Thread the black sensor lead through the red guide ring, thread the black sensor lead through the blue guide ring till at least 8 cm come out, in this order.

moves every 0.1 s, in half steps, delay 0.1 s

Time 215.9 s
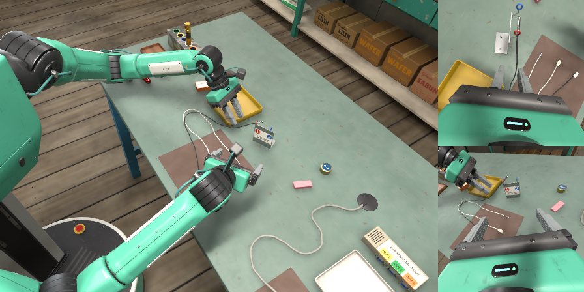C551 R520685389538550578590500456110e426681293 L521700439545583467441500420030e413684485

hold
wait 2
L496498495498498499500
L496500492498492496495
L495504487496486495500
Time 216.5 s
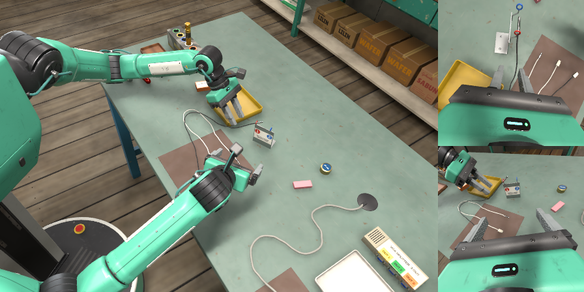C551 R520685389538550578590500456110e426681293 L521700439545583467441500419033e412685485

L494506481496482492494
L495508482496482492496
L499510484495484494494
L504510488498490496494
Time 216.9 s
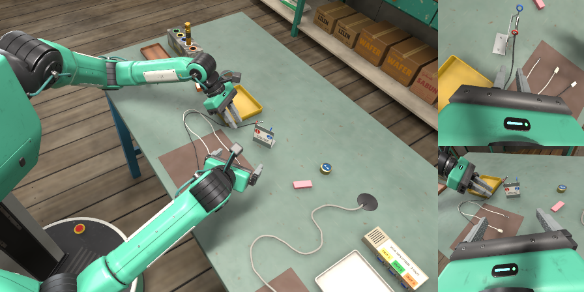C551 R520685389538550578590500456110e426681293 L521701436553579470451500413024e409690481

L506508492
L503506495
hold
hold
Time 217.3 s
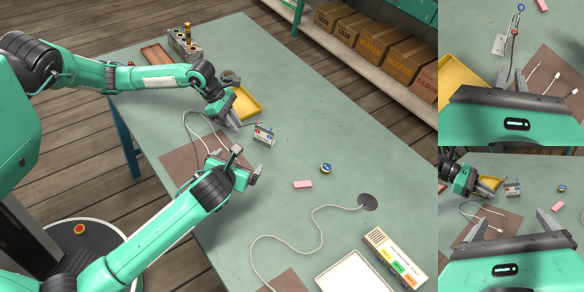C551 R521685389538550578590500456110e426681293 L522704434556578472455500411018e409692479

L497496500500500500494
hold
L498496499500500500496
hold
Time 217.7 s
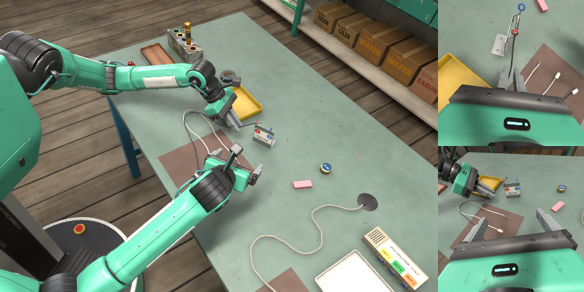C551 R520685389538550578590500456110e426681293 L522704434556578472455500411012e409692479

L498498499500500500497
hold
L497496500
L498490499503504502500
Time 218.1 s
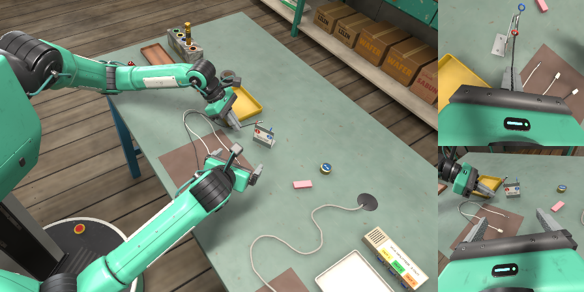C551 R520685389538550578590500456110e426681293 L522704434555578472455500411002e409692479

L501484498504508508500
L504478501506510512504
L505476503508510513500
L504476501508510513500
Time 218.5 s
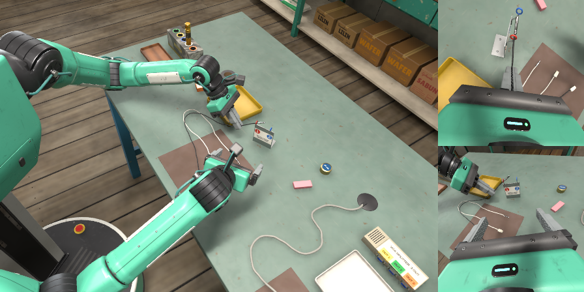C551 R520685389538550578590500456110e426681293 L523701434550582472451500413002e414688482

L502480501506508512500
hold
L498494499500502500500
hold
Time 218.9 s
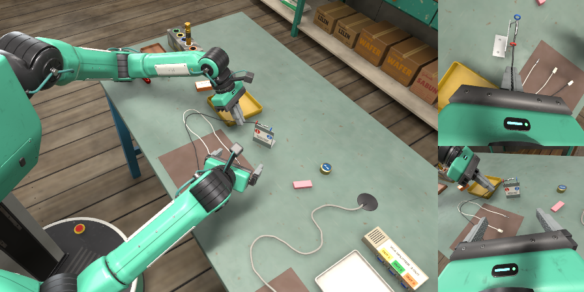C551 R521685389538550578590500456110e426681293 L524698435542587473446500416002e420682485

hold
hold
hold
hold
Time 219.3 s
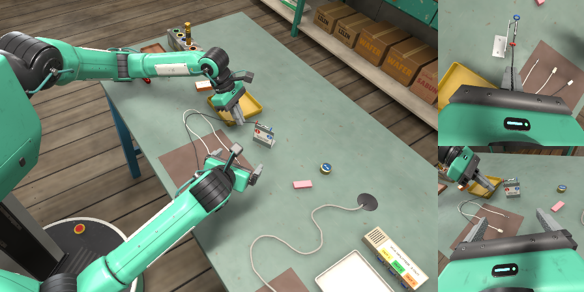C551 R520685389538550578590500456110e426681293 L524698435542587473446500416002e420682485

L500498497
L501496496
L503494495
L505494496
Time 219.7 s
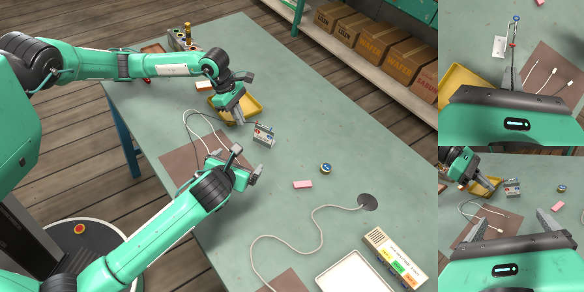C551 R520685389538550578590500456110e426681293 L524698434542587473446500416002e421682484

L506494495
L509494494502500501500
L510492492505500506500
L513490492508500510500
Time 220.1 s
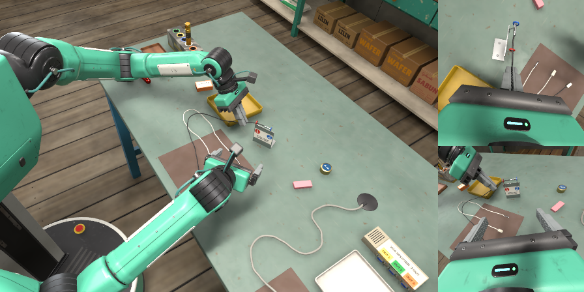C551 R520685389538550578590500456110e426681293 L526697433542587473446500416002e424681484

L516486491508500513500
L514488490510500514500
L512488494508500513500
L508490496506500509500
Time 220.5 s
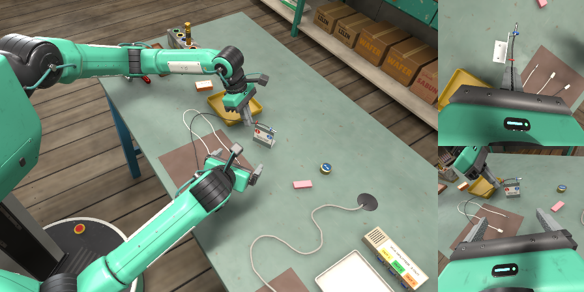C551 R521685389538550578590500456110e426681293 L530695432533592479446500416002e434675484

L504492498504500505500
hold
hold
hold
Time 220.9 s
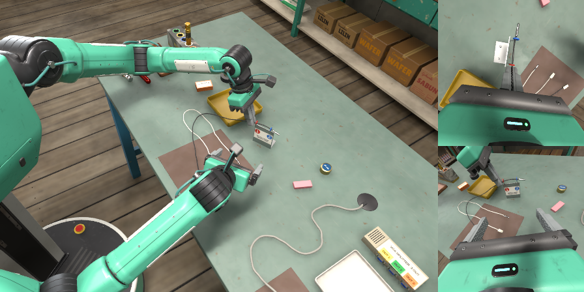C551 R520685389538550578590500456110e426681293 L532694431528594482446500416002e438673483

L497498498
hold
hold
hold
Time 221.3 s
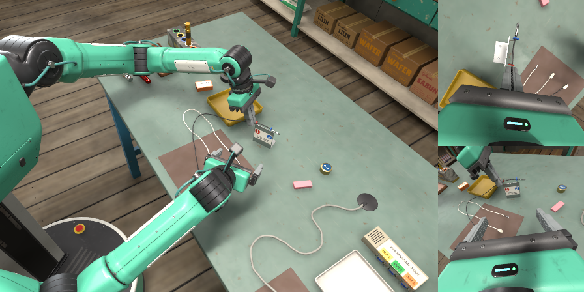C551 R520685389538550578590500456110e426681293 L532694431529594482446500416002e438673483

hold
hold
L498498499500500500518
hold
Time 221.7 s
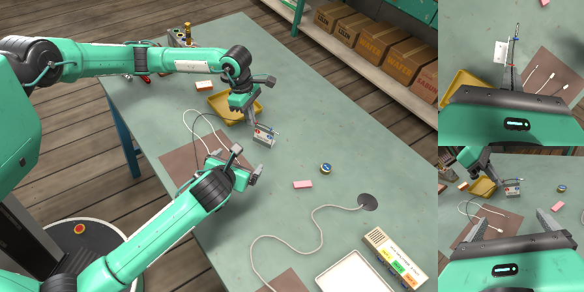C551 R520685389538550578590500456110e426681293 L532694431529594482446500416002e438673483

hold
L496496499
L496494499
L494484501
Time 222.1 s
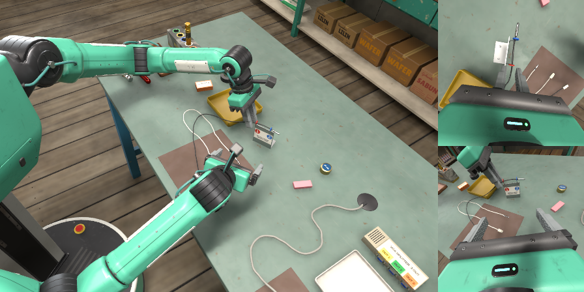C551 R520685389538550578590500456110e426681293 L532694431528594482446500416020e438673483

L497472500501500498500
L505460493504500498500e523490492
L516456484510500497503e541486483
L532472471518498495500e556488469
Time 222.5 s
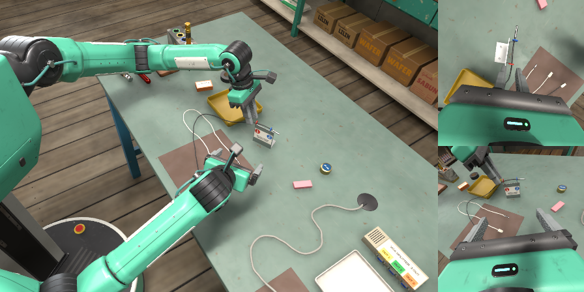C551 R520685389538550578590500456110e426681293 L532689431529594483446501416020e440671483

L548488463523498494504e567494454
L553498459525500493500e565500445
L546502462519500494500
L532504471511500495500
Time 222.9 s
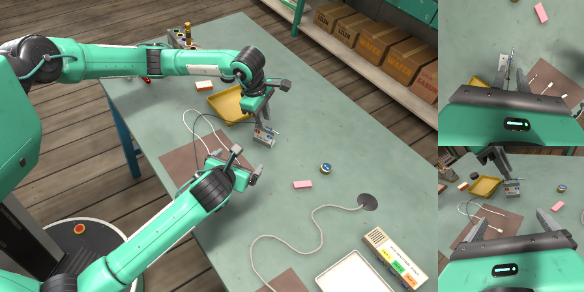C551 R521685389538550578590500456110e426682293 L542686424532595498447517417025e453669474

L518506485
L506504495501500498500
L500500497
hold
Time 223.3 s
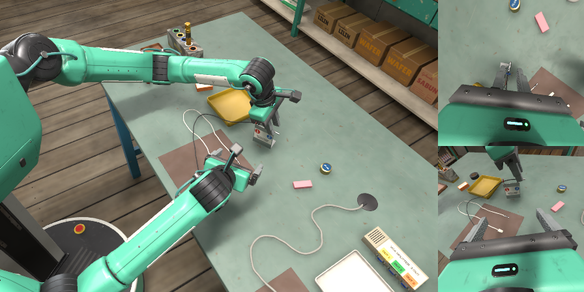C551 R520685389538550578590500456110e426682293 L547688420534594503447522418025e458670469

hold
L500504500500500500497
L504512501500500500495
L507520500
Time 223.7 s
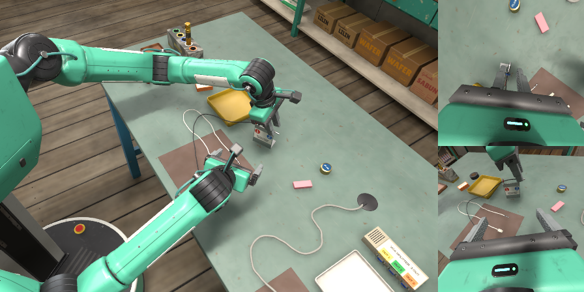C551 R520685389538550578590500456110e426682293 L547688420534594503447522418025e458670469

L510524500
L507520500
L503512500
L501506498
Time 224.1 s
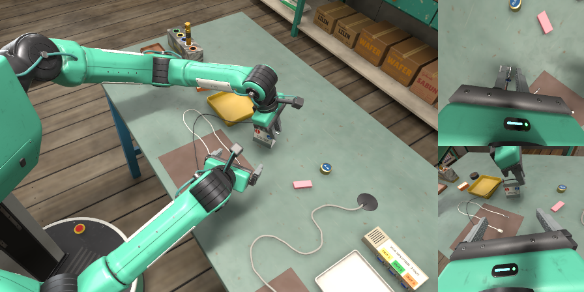C551 R521685389538550578590500456110e426682293 L550693420534594503447522418020e458671468

L498500499500500500497
hold
L497496500500500500494
hold
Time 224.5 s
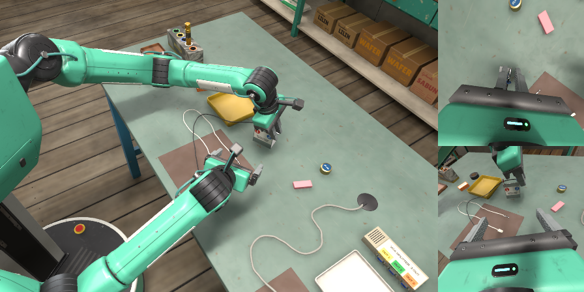C551 R520685389538550578590500456110e426682293 L550694420534594503447522418017e458672468

L497496498500500500497
L497496498
L497498498500500500497
hold
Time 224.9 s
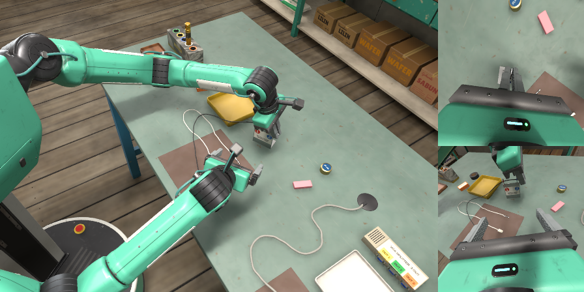C551 R520685389538550578590500456110e426682293 L550694420534594503447522418004e458672468

L498498499
L506498495
L515502489
L525508481501500498504
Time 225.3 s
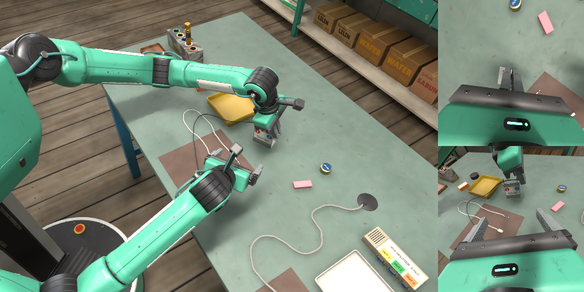C551 R520685389538550578590500456110e426682293 L551694420534594503447521418004e458672467

L532512476
L532520476
L529526479498500499500
L525534481e512516465
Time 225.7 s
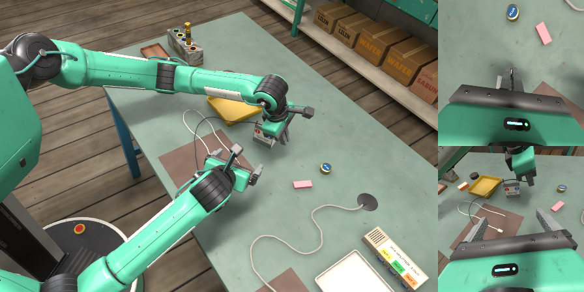C551 R521685389538550578590500456110e426682293 L558698415534594503447522418004e463673460

L520536485e507516469
L512530489
L509518491
L503508495
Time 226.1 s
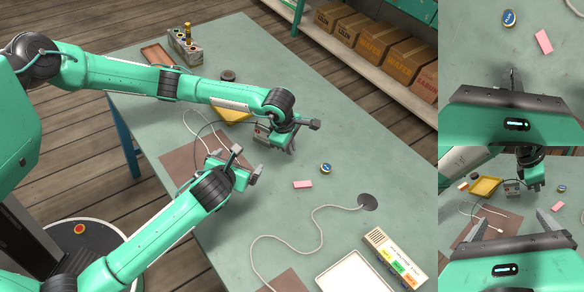C551 R521685389538550578590500456110e426681293 L563706412534594503447521418004e465675455

hold
hold
hold
hold
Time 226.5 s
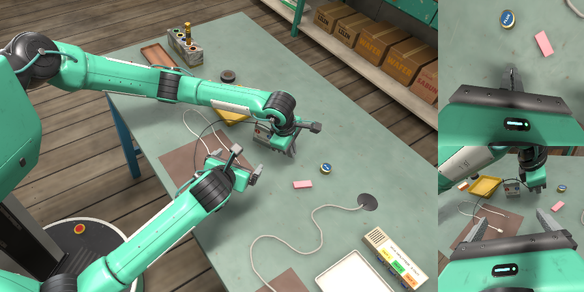C551 R520685389538550578590500456110e426681293 L563707411534594503447521418004e465676454

hold
L497496500
hold
hold
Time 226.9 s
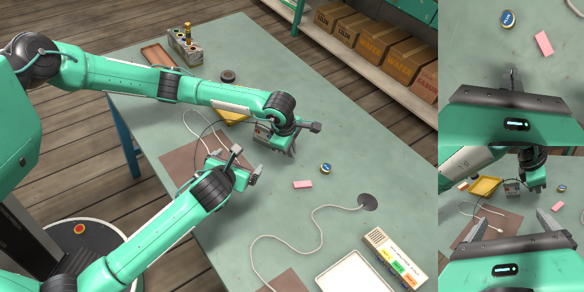C551 R520685389538550578590500456110e426681293 L563707412534594503447521418004e465676454

hold
L496496499500500500521
hold
hold
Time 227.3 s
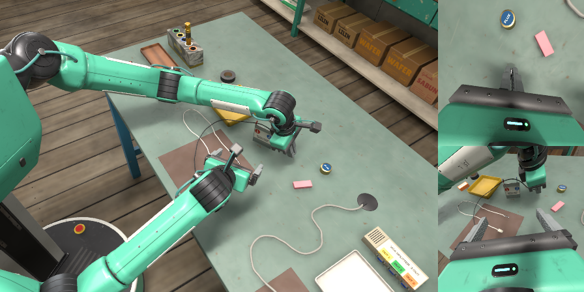C551 R520685389538550578590500456110e426681293 L563707412534594503447521418005e465676454

L498498499
L498492499
L496480499
L493458500501500498505
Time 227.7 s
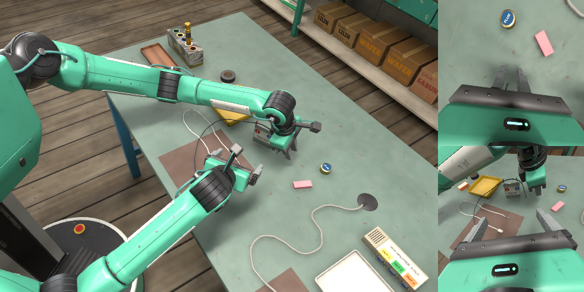C551 R520685389538550578590500456110e426681293 L563707412534594502447521418025e465676454

L490436498
L487416498500500500510
L485406497
L487404498500500500514
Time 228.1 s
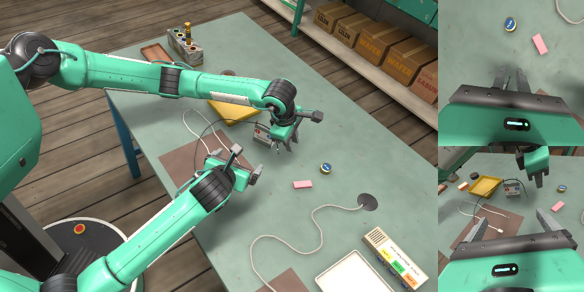C551 R520685389538550578590500456110e426681293 L562694412535594503447522418025e467671456

L487412498e522452510
L488428499e520450514
L490450500e513470506
L494474498e510488497
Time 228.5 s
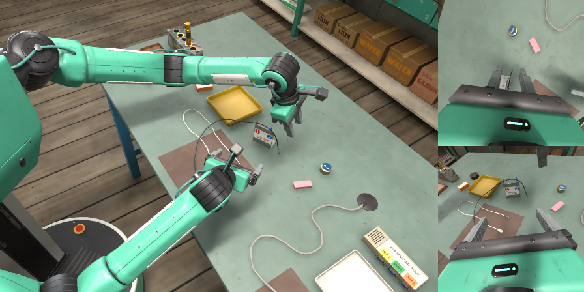C551 R520685389538550578590500456110e426681293 L559676411535594503447522418039e471662459

L497490498
hold
hold
hold
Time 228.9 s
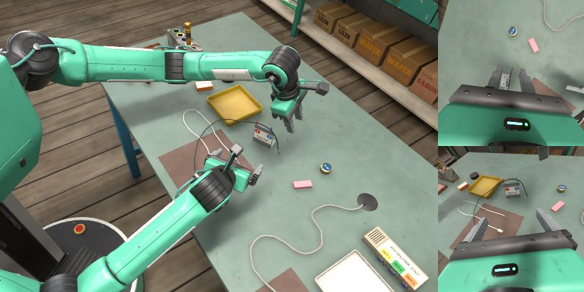C551 R521685389538550578590500456110e426682293 L559673411534594503447522418039e471660459

hold
hold
hold
hold
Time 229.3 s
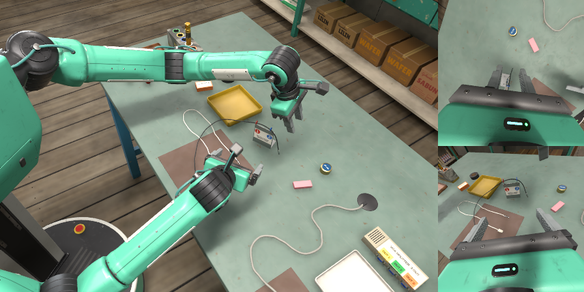C551 R520685389538550578590500456110e426681293 L559673411534594503447522418039e471661459

hold
hold
hold
hold
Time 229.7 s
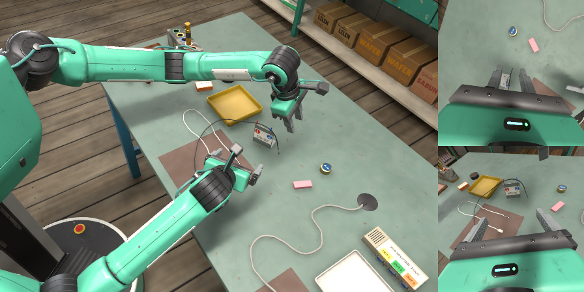C551 R520685389538550578590500456110e426681293 L559673411534594503447522418039e471661459

done
